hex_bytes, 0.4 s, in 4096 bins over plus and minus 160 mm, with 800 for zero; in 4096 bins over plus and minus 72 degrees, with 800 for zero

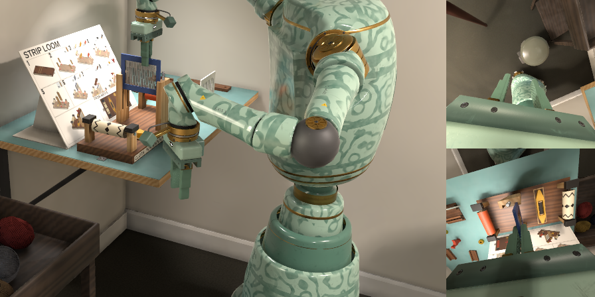R -190 508 1748, 0 100 0, -36 0 -93, 4. L -49 617 1172, 0 100 0, -40 0 91, 43. Base. Camera 741, 3 40 91, 100 -7 0

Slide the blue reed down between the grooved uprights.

80A7F3A19800800800FF08008008008008008009C8800800800
